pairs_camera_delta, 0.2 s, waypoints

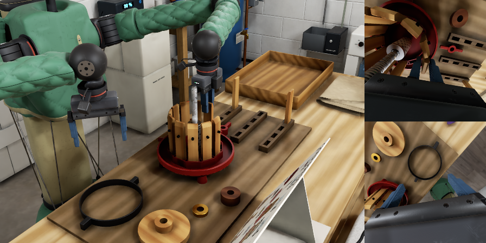R -211 43 1027, 4 87 49, -98 13 -15, 110. L 82 -47 1281, 5 87 49, 58 -43 69, 21. Camera 1629, -3 -87 -49

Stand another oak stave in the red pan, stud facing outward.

R: position x=+0 y=+0 z=+0 | L: position x=+0 y=+0 z=+0 rotation rx=-0.2 ry=+0.0 rz=+0.0 grip=+8
